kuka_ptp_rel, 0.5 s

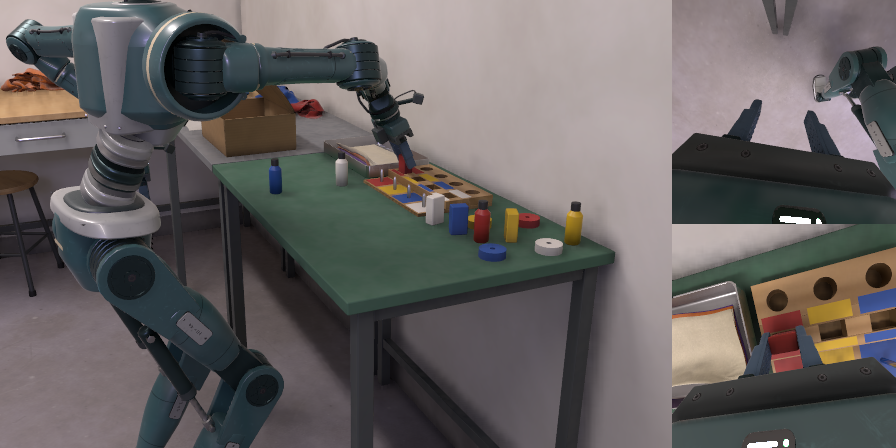R joints 87 5 -108 58 -107 62 72, 640 -37 833, 42 -7 -90, -18 -98 -1, 34. L joints 87 116 -147 132 41 -44 17, 127 396 702, 8 -3 -100, -31 -95 0, 60. Torso joints 352. Base. Camera -447 -1420 1305, 51 79 -34, 84 -54 -1

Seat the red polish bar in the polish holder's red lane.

R: PTP_REL {A1 0.52, A2 0.16, A3 0.30, A4 0.26, A5 0.38, A6 0.58, A7 -0.29}
R: GRIP(47.7)
L: PTP_REL {A1 -0.11, A2 0.19, A3 0.07, A4 0.08, A5 -0.08, A6 0.06, A7 -0.09}
